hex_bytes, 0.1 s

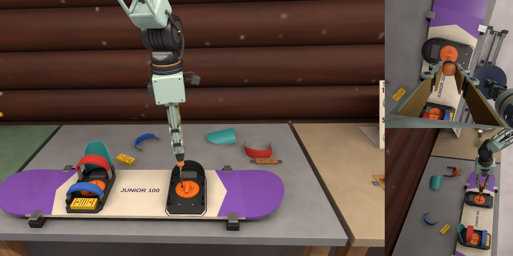R -61 477 713, 6 100 -1, 5 -1 -100, 32. Camera 717, -2 51 86, 100 3 0

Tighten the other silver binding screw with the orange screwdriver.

7FE8008007D67E89E2E75
